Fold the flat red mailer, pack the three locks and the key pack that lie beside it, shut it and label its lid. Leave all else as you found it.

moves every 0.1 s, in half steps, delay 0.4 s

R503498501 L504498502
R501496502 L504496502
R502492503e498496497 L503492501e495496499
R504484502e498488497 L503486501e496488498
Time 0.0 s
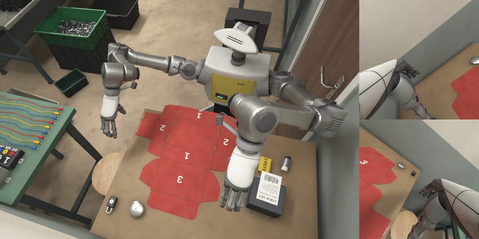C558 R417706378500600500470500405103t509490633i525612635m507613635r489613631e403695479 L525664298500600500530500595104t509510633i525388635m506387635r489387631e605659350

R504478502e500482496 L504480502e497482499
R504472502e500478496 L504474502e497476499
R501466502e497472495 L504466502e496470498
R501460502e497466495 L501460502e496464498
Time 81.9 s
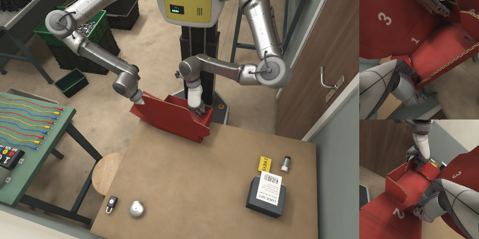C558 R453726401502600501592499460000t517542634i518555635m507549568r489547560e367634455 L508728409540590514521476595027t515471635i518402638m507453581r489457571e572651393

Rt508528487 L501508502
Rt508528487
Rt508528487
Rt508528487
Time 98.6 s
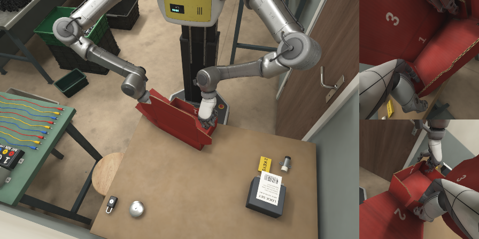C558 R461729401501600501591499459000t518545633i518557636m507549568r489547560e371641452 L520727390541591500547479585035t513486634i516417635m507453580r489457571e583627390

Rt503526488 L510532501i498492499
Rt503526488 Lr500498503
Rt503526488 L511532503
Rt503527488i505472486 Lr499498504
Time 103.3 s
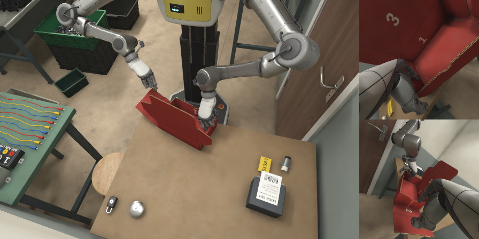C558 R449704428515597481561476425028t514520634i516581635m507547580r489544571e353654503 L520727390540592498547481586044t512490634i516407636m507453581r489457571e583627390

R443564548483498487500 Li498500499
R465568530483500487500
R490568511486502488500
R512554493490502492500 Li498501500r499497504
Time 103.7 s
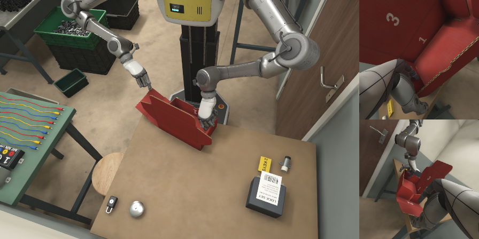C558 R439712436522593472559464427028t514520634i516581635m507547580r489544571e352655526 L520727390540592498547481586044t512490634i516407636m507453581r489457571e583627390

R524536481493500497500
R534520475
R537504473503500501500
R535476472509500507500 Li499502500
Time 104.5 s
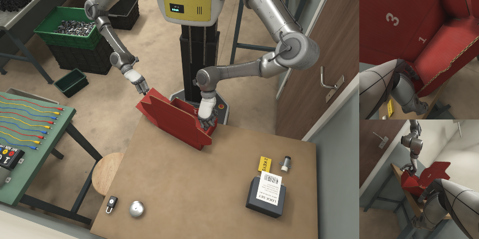C558 R438730438533585459554447434028t514520634i516581635m507547580r489544571e367674545 L520727390541591498547481586044t512490634i516407635m507453581r489457571e583627390

R542448461526500520500
R542456461525500518500e495460356 Li499502501
R544462460522500517500
R542472461518498515500
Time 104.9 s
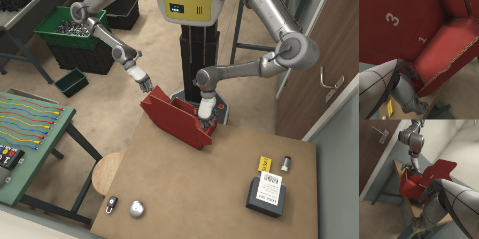C558 R445719433523593471559463428028t514520634i516581635m507547580r489544571e356664523 L520727390541591498547481586044t512490634i516407635m507453581r489457571e583627390

R543478463515498514500
R541482464513500511500 Lr499497505
R541486464511500510500 Li499501499
R539492465507500508500i499500501
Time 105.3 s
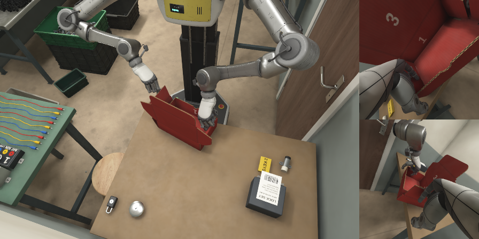C558 R453709426510599488562485423028t514520634i516581635m507547580r489544571e355656492 L520727390541591498547481586044t512490634i516408636m507453581r489457571e583627390

R539498465504500502500
R537508464
R532518464 Li498501500r498497505
R528526469i500504500
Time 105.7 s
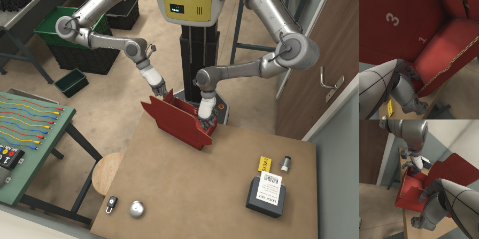C558 R461706419501600498563498422028t514520634i516581635m507547580r489544571e362653471 L520727390540591498547481586044t512490634i516408636m507453581r490457571e583627390

R524534474i500506500
R517544478i500508500e521524492
R511548484i499508500
R502548492i499507500
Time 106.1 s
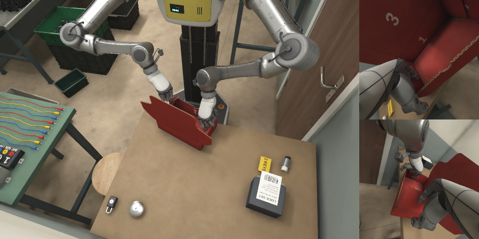C558 R469707412500600500563500422026t514520634i516577636m507547580r489544571e370655462 L520727390541591498547481586044t512490634i516408635m507453581r490457571e583627390

R496548498 Lm500500499
R490544503502500503500
R487534505504500507500t500504500i500497500
R487524505507500512500t500509499i501490499m500500498r500500498
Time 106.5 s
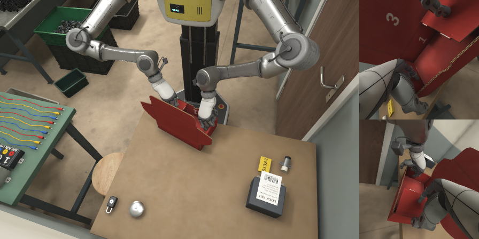C558 R472715408500600500563500422028t514520634i516581635m507547580r489544571e374661460 L520727390541591498547481586044t512490634i517408635m507453581r489457571e583627390

R489516504508500514500t500507499m500500496r500500497
R495508503506500510500t500505499r500500497
Rt499494501i500498501m499500502r500500502
R500500500 Lm500500501
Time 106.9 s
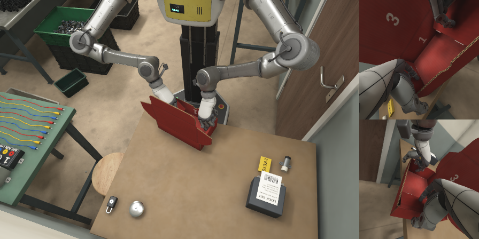C558 R470724408498600501563502423029t514521634i516585635m507547580r489544571e375665462 L520727390540591498547481586044t512490634i517408635m507453580r489457571e583627390

Rm500500503
Rm500500503 Li497500499
R501504497503500501500t501504500 Lr499496504
R502506496505500504500t501506500i500497499m500500502
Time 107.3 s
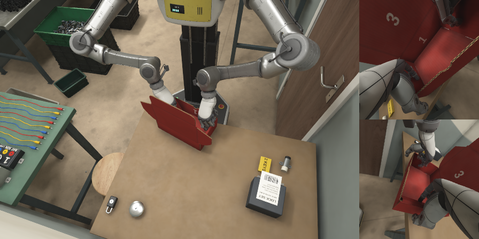C558 R469726409491599505563510423021t515527633i516582635m507547577r489544569e376663460 L520727390540591498547481586044t512490634i517408636m507453580r489457571e583627390

R501510495508498509500
R502514492510498513500t501505500 Lr499497505
R504516491511496514500t501504500i501500500 Li498501500
R504520491514496515500t500504500
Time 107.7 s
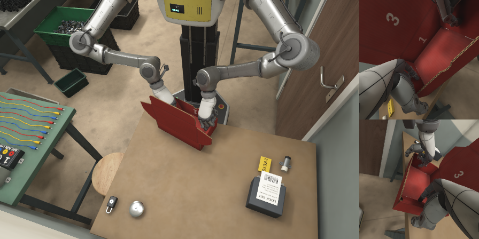C558 R469726409491599505563510423027t514521634i516583636m507547579r489544572e376663459 L520727390540591498547481586044t512490634i516408635m507453581r489457571e583627390

R503518489514496515500t500504500
R502516492512496516500t501504500e529480462 Li498501501r499498505
R502514492511496514500t500502499i500498500
R503510493509498511500t500508498i500492499m500500498r500500499
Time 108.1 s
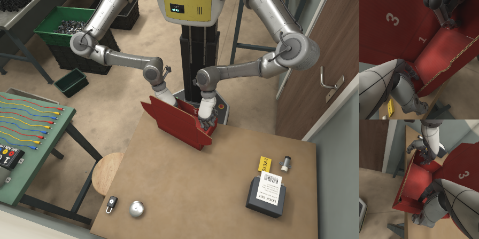C558 R469727408483598510563519425019t515528634i516581635m507547577r489544572e380661453 L520727390540591498547481586044t512490634i516407635m507453581r489456571e583627390

R503508493506498506500t501511497i500491499m500500497r500500497 Li498500500
Rt501513497i500492499m500500496
Rt501513497i501493499m500500497r500500497
Rt501513497i501491499m500500497r500500498 Li498499499
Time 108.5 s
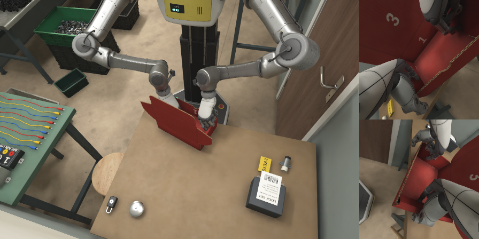C558 R469730407471594518563533429019t515529635i517582635m507547580r489544571e386657445 L520727390540591498547481586044t512490634i516408636m507453581r489457572e583627390

Rt501513497i501490498m500500497r500501498 Lr499497503
R502502496t501514497i501489498r500501498
R502500496t501515496i501488497m500500498
R501500497t501516496i501487498r500500498
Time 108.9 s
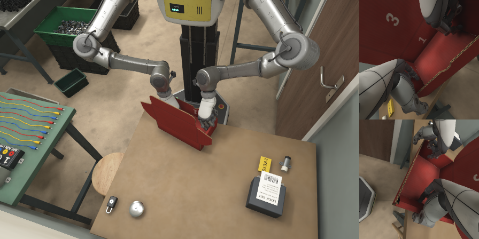C558 R469731407469593519563535431015t515531633i516579635m507547576r489544568e387656444 L520727390540591498547481586044t512490634i516408636m507453581r489457572e583627390

R501498497t501517495i502486497m500501498
R502498499504502502500t501517495i502484496 Lr498498503
R502498499t501517495i502482496 Li499499500
Rt501518495i502481496m500500499r500501499
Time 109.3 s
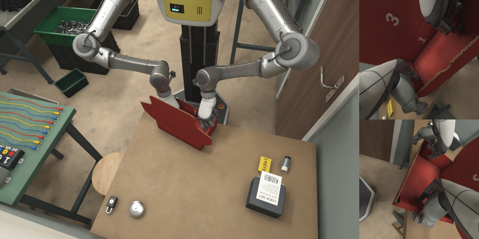C558 R469731407469593519563535431014t516532633i517578635m507547573r489545565e387656444 L520727390541591498547481586044t512490634i516408635m507453581r490456572e582627390

Rt501518494i502480495m500500499r500501498
Rt501519494i502479495m500500498 Lr499499503
Rt501520493i502479494
Rt501521493i502479494 Lm500500499
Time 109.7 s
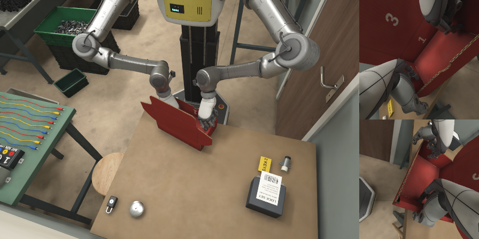C558 R468730407469593519563535430013t516534633i517579635m507548572r489545564e387656444 L520727390541591498547481586044t512490634i516408635m507453581r489456572e583627390

Rt501522492i503480494r500500499 Li498498500
Rt501523491m500500499
Rt501524491i502482495r500501499
Rt501524491
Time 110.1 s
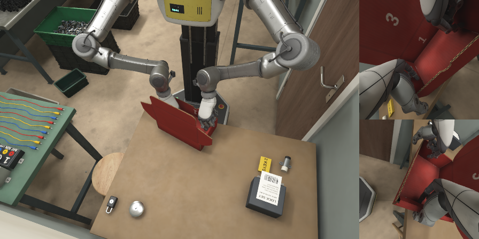C558 R468730407469593520563535430010t516535633i517575635m507548570r489546562e387656444 L520727390540591498547481586044t512490634i516408635m507453581r489457572e583627390

R505498497t501524491i502485495m500500499
Rt501524490 Li498497499
Rt501524491i502489496
Rt501523490
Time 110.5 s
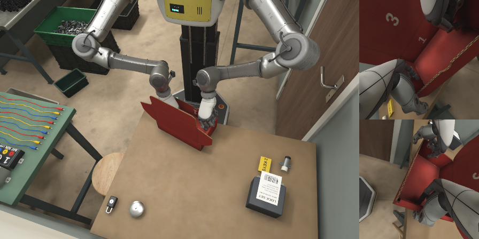C558 R468730407469593520562536430006t516536633i518570633m507548569r489546561e387656444 L520727390540591498547481586044t512490634i516408636m507453580r489457572e583627390

Rt501523490
Rt501523490r500500499
R507494496t501523491 Li498497500r499498502
Rt501523491
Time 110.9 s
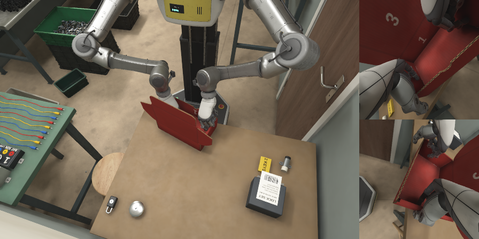C558 R468730407469593520562536431004t516537633i518566633m507549568r489547561e387656444 L520727390541591498546481586044t512490634i516408635m507453580r489457572e583627390

Rt501523491
Rt501523491
Rt501523491
Rt501523491 Li498497500
Rt501523491
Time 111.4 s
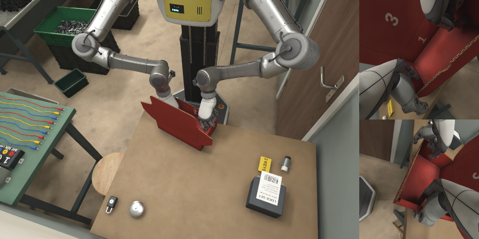C558 R468730407469593520562536431004t517537632i518566633m507549568r489547560e387655444 L520727389541591499546481586044t512490634i516408635m507453580r489456571e583627390

Rt501523491
R507496496t501523491
R507494496t501523491
Rt501523491
Rt501523491 Li498496500
R505496497t501524491 Lr498499502
Rt501524491
R507496496t501523490i501491497
Rt501523490
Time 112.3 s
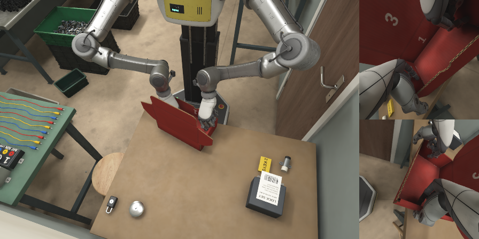C558 R468729407468593520562536431004t517537632i518566633m507549568r489547560e387655444 L520727389540592499546481586044t512490634i516408635m507453580r490456571e583627390

Rt501523490
R505500497495500491500t501523490 Li497496500
R503508498489500481500t501523490
R503512498487502482500t501524490i501494498 Lm500500501
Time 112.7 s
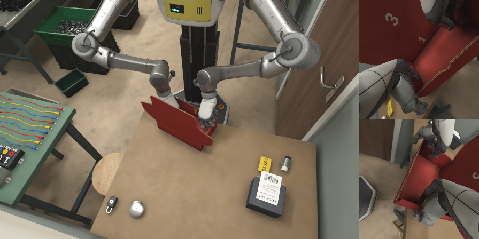C558 R468729407468593520562537431002t517538632i518564632m507549568r489547560e387655444 L520727389540592499546481586044t512490634i517408636m507453580r489456571e583627390

R503512498t501525489i500497499 Li497495499
R502518499t501526489
R502524499500500496500t502527489i500499500
R502528499t502524491i501495498
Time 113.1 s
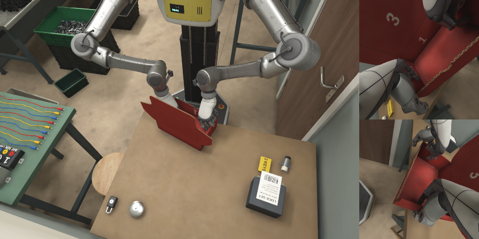C558 R468730407475596516565528430002t516536633i519560631m507550568r489547559e384657447 L520727389540592499547481586044t512490634i516408636m507453580r489457571e583627390

R500530500t502524491 Li497496499
R500530500t502525490
Rt502526491
Rt502526490
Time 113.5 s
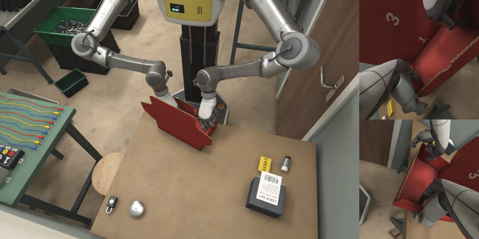C558 R469731407476596514566526430003t516535633i519559631m507549567r489547558e383659449 L520727389541591499547481586044t512490634i516407636m507453581r489456572e583627390

R499526503t502526491i500499500
Rt502526491 Lm500500499
Rt502526491
Rt502527490
R498528504t502527490
R498532504t502527490 Lr499499501
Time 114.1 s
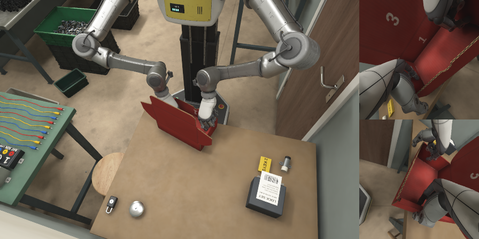C558 R469732406476596513566526430003t516533633i519556630m507548568r489546556e384659449 L520727389541591499547481586044t512490634i516407635m507453580r489456572e583627390

Rt502527490 Li497497499
R498532504501504495500t502527490
Rt502527490
Rt502527490 Lm500500501
Rt502527490
Rt502527490
Rt502527490 Lr499500501
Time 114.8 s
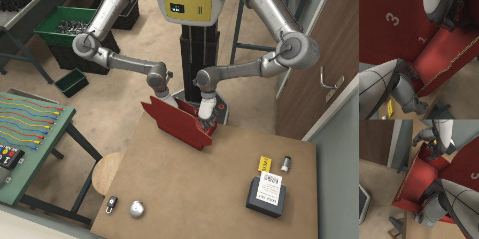C558 R469732406475596513566526430003t516532633i519556629m507548568r489546555e384659449 L520727389541591499547480586044t512490634i516407635m507453580r489456572e582627390

R499532505t502527490 Li497498500
R499536505t502527490
R499538505t502527490
Rt503528490 Lr499499501
Rt503528490
Rt503529490 Li498498500
Rt503529490
Rt503529490
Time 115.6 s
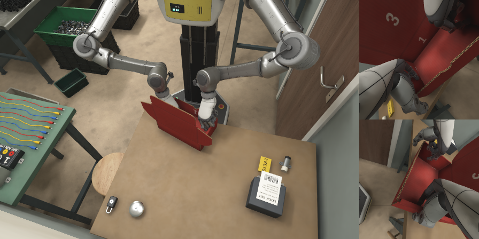C558 R469733406475596513566527430005t515531633i519556629m507548568r490546555e385660449 L520727389540591499547480586044t512490634i516407635m507453581r489457572e583627390

Rt503529490
R494534506t503529490
R494536506t503529490
R494538506t503529490
Rt503529490
Rt503529490
Rt503529490
Rt503529490 Li499499500
Rt503529490
Rt503528491r499500504
R496530505t502524493i500501501m500500501
R497518502501506495500t501513497i499509503m500501504r499500508
R498510501503506498500t499500500i497516505m500499509r500498512
R500504500505506501500t499496501i497516505m500499510r500498515
R501498497509504507500r500498516e512484481 Li499499499
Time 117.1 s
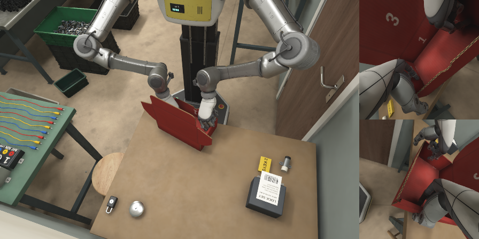C558 R469733406474596513566527430005t515531633i519556629m507548568r489546554e385660448 L520727389541591499547480586044t512490634i516407636m507453581r489457571e582627390

R502492499511504510500t500498500m500499504r500499512
R503492498511502510500t500501500i499504501m500500502r500500507
R503494498507502508500r500500505
R503496498503502505500i500501500r500500499
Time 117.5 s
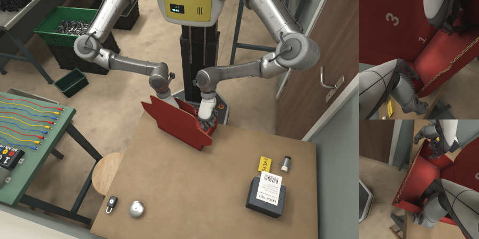C558 R469733406471594517564532430016t515526634i517570635m507547577r489544565e386659447 L520727389541591499547481586044t512490634i516408636m507453581r489457571e583627390

R503498498502500503500t501503500r500500497 Lm500500499
Li498499500
Rt501504500i500499500 Lr499498502
Li498499501
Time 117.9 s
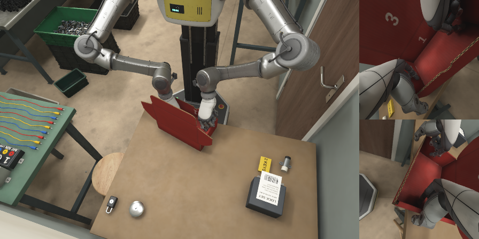C558 R469732406465591522561540432020t514525634i516575636m507547580r489543575e389656442 L520727389541591499547480586044t512490634i516408635m507453581r489457571e582627390

R503498498t501502500i500495500
R502498499i500494500 Lr498499503
R500500500i500494500 Lm500500501
R498500501i500494500
R498500501i500493500 Li498499499
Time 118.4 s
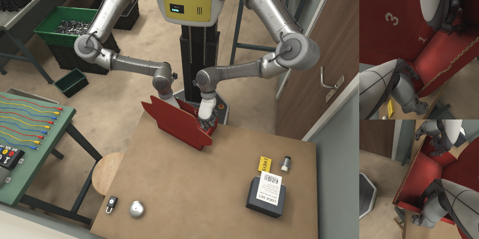C558 R468732406464591522561541432019t514525635i516574636m507547580r489544572e390655442 L520727389541591499546480586044t512490634i516407635m507453580r490457571e583627390

Ri501493500
R498500501499500498500t500503499i500497499 Lr499498502
R498498501497500495500t501515497i502487495m500500498r500500498
R498498501495502491500t502525493i504477490m500500496r500500497
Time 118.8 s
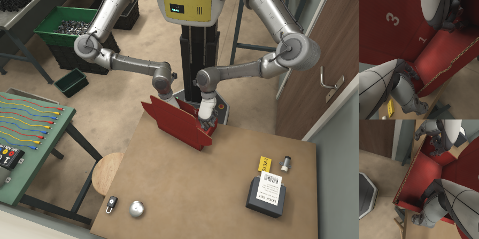C558 R468731407464591522561541432015t514526635i517568636m507547580r489544572e389655442 L520727389540591499547481586044t512490634i517407636m507453580r489457571e583627390

R497496502494502490500t503529490i506471486
R495496503494500490500t502524491i505478489m500500497r500500497
R494496501493502488500t501524491i504478489m500500497r500500497 Li497500500m500500499
R494496501494502490500t501524491i504479490m500500497r500500497
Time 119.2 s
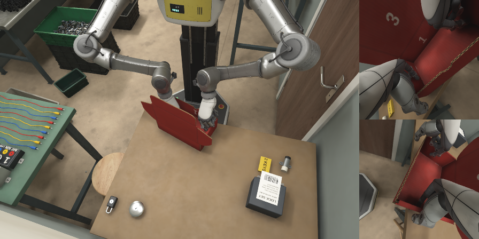C558 R468731407466592522562539432010t515529634i517564636m507547580r489544572e388655443 L520727389541591499547481586044t512490634i517407635m507453581r489457571e583627390

Rt502524490i504480490m500500497r500500497
Rt502525490m500500497r500500497
Rt502524491m500500497
Rt502524491m500500497r500500497 Lm500500501
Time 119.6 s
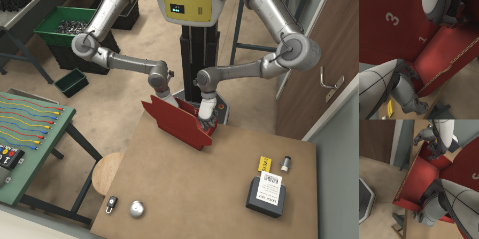C558 R469731407473595517565531431000t516535633i518556633m507547575r489547570e384657447 L520727389540592499547481586044t512490634i517407635m507453580r489456571e583627390

R496502500498504497500t502524491m500500497 Lr499499503
R496506500495504496500t502524491r500500497
R496510500495504496500t502524491m500501498r500500497
R498512501497504495500t502525490m500501498
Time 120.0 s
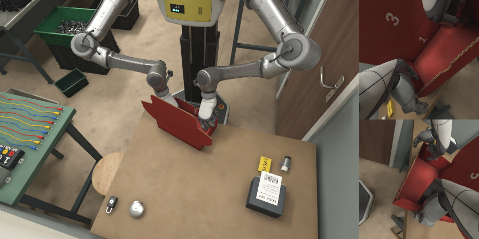C558 R469730407474595516566530431000t516535633i518556633m507547572r489549569e384657448 L520727389540592498547481586044t512490634i517407636m507453580r489456571e583627390

R498516501t502525490
R498520501t502526490i504482491 Lr499498502
R498524501499502498500t502526490i503484492 Li497501499
R498524501t502527490r500499499
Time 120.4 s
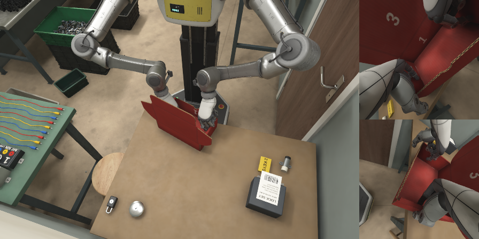C558 R468731407476596515566527430001t516535633i518555633m507548569r489550568e383659449 L520727389540591498547481586044t512490634i516407636m507453581r489457572e583627390

R497524502t502526490i503483491r500499499
Rt503527490
R498520504t503527490r500498499 Li498501500
Rt502527490
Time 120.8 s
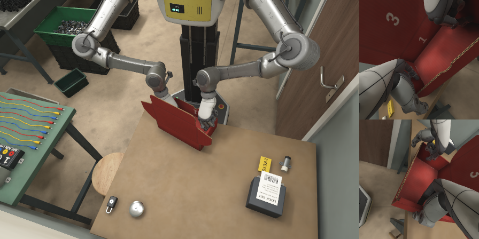C558 R469732406478596514566526429001t516533633i519552632m507549568r489550565e383660450 L520727389541591498547481586044t512490634i516407635m507453581r489457572e582627390

Rt503528490
Rt503528490r500499499 Li498501500
Rt503527491i502486493
R498514504t501513497i501493497
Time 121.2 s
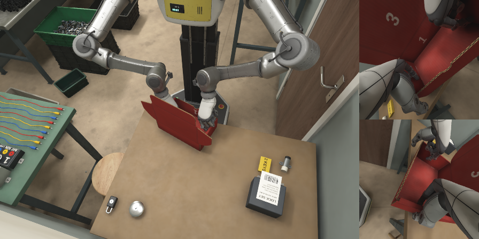C558 R469733406478597514566525429002t516532633i520550631m507549568r489549564e383660450 L520727389541591498547481586044t512490634i516407635m507453581r489456571e582627390

R498508504501502502500t500499500i501500500r500500501
R499502503502502503500i500501500
R499496503502502503500 Li498502500
R499484503500500500500t500499500i500500499
R499474503500496496500i500500499r500500499e486480499
R497472502495494487500t499497500i500501499e472484515
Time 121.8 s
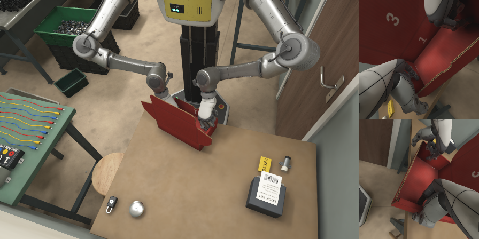C558 R469733406477596515565527429004t515530633i521552631m507549568r489549564e384660450 L520727389540591498547481586044t512490634i516407635m507453581r489456571e583627390

R493476504487494478500t500498500e458496539
R491486505484494473500t500499500e455512557 Li499501500
R491494505484494473500t500502500e460524566
R494500501488496479500i500497499e472522551
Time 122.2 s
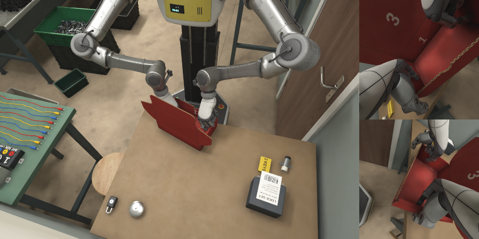C558 R469729407478597514567525430006t515529633i520555631m507549568r489550564e383658449 L520727389540591498547481586044t512490634i516408635m507453581r489457571e583627390

R498502501
Ri501495499
Ri501495498
Ri501494498 Lr498499503
